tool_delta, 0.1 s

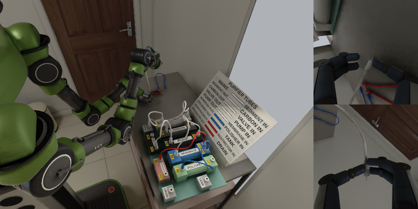R -13 505 930, 2 22 97, -70 -69 17, 3, tips 0 -9 125, 12 10 131, -12 12 132. L -51 872 913, 67 72 -16, -67 68 30, 26, tips 0 22 129, 12 -21 131, -12 -21 131. Base. Camera 1757, 1 70 72, 100 -1 0

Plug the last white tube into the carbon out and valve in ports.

R500500500500500500497t500518486i500481487m500478485 L476507512500499498501t500500500i500500500m500500500 B500500500
